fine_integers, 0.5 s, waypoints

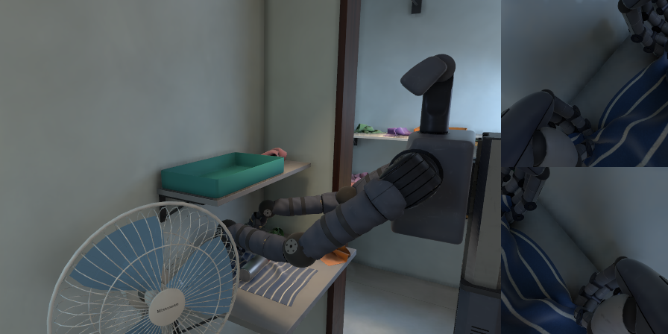R 710 -34 774, 3 0 -100, 96 29 3, 0, tips 16 44 121, 21 58 125, 4 58 124, -12 54 122, -27 55 109. L 713 133 774, 2 -1 -100, -94 33 -3, 0, tips 15 -45 121, 22 -57 125, 4 -53 123, -12 -53 122, -27 -54 109. Base. Camera -49 1109 1419, 52 -83 -21, -85 -53 0
70991,-3439,77389,18641,25065,294,0,1581,4414,12131,2057,5777,12485,422,5756,12446,-1234,5371,12184,-2735,5534,10910,71257,13303,77350,-18093,25531,-371,0,1549,-4498,12122,2169,-5678,12465,438,-5263,12291,-1238,-5255,12211,-2726,-5447,10933,0,0,0

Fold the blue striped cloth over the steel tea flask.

70987,-3594,77117,18737,25077,105,0,1898,6736,10999,1975,3954,11817,410,4940,12147,-1234,5251,12186,-2766,5399,10909,71196,13330,76917,-18126,25580,-173,0,1866,-6750,11017,1978,-3983,11869,449,-4761,12141,-1237,-5149,12207,-2727,-5342,10931,2,0,-3
